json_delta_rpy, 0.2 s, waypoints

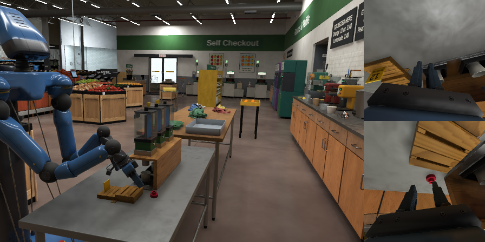R 682 9 93, 48 29 -83, -54 84 -2, 40. L 469 192 81, 44 -2 -90, 40 90 17, 16. Base. Camera 1215 -1154 634, -27 95 -18, 96 27 3

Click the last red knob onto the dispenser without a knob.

{"right": {"position": {"x": 20.0, "y": 34.3, "z": -7.5}, "rotation": {"roll": 1.5, "pitch": -0.6, "yaw": -1.0}}, "left": {"position": {"x": 0.1, "y": 0.0, "z": -0.2}}, "base": {"forward": -0.1, "left": -0.1, "turn_left": 0.0}}
